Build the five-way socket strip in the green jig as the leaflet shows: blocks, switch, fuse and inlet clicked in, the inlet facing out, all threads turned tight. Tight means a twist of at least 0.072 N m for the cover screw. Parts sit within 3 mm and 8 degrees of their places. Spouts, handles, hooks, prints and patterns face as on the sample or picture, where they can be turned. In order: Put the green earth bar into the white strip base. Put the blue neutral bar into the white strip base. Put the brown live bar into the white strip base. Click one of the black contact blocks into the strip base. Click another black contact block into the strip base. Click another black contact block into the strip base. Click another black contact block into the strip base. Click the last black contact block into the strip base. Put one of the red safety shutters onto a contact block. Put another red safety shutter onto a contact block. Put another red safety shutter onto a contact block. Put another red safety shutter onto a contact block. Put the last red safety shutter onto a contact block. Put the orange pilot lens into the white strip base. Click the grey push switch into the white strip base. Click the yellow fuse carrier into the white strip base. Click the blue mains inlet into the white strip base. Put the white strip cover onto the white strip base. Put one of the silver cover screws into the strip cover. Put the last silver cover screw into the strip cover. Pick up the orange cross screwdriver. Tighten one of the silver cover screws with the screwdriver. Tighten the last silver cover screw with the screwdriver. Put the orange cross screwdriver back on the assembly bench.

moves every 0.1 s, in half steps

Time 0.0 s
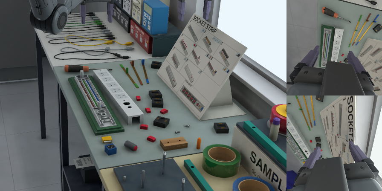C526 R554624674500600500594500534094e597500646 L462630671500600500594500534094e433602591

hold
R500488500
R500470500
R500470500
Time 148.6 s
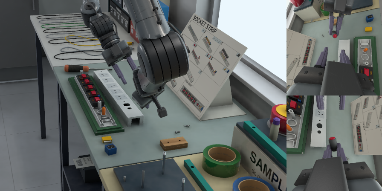C526 R514672591508567574576448539020e515586474 L501661607555565448417547471041e449580713

R511486528524520518500 L579518414490502485500e562560437
R507492517 L560528438498500494500
R504498504503502503500 L539530463500500497460
L514520485500500500460
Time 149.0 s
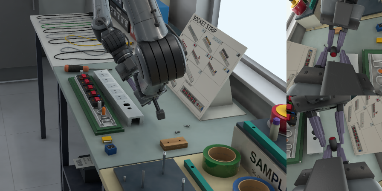C526 R516670594509561579581450530020e513587475 L513667595557561446419550471041e460590701

L503506497500500500460
hold
L501500501500500500473
hold
hold
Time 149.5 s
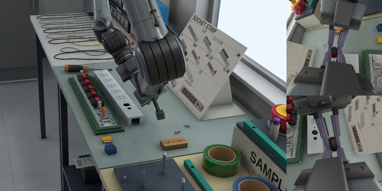C526 R515670594509561578581450530020e513587475 L513667595558561446419550470020e460590700

hold
hold
R500500500500500500513
hold
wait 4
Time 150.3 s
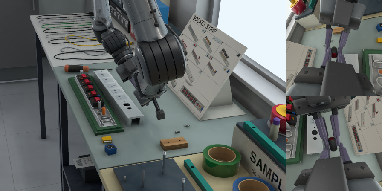C526 R516670594509561578581450530033e514587475 L513667595557561446419550471020e460590700

hold
hold
R496488469497500500500 L470492511503500503500
R494478433490500501500 L436488522506498510500
R492490410467500505500e518442457 L417508515519494531500
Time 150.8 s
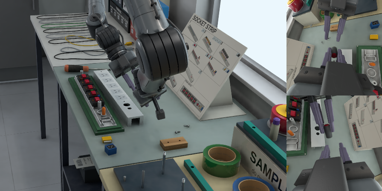C526 R514668585508567574582453533033e514582470 L504666598553568449416545471020e456589703

R494506406443500508500 L413528508534490550500
R499508418442500506500 L429530504537490547500
R498506432452500506500 L442524504533490540500
R494508439456500507500 L448522501529490536500e476540457
